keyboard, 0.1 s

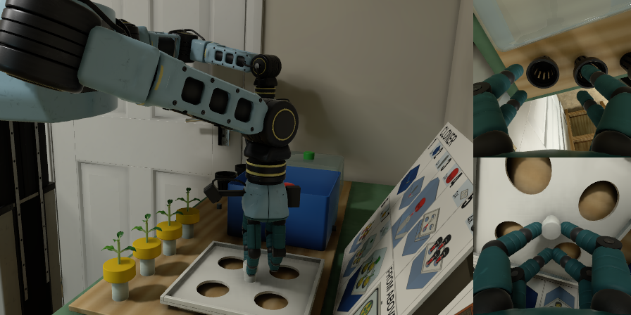R 48 307 614, 0 100 0, -8 0 100, 17, tips 19 -18 130, 19 16 131, -19 5 130, -19 -5 130. L 82 238 1217, 0 100 -1, -59 -1 -81, 66, tips 19 41 131, 19 -41 131, -19 -41 131, -19 41 131. Base. Camera 1219, 1 22 97, 100 -3 0

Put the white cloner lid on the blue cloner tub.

R> x15 thumb 0 0 -1 L> f6 w1
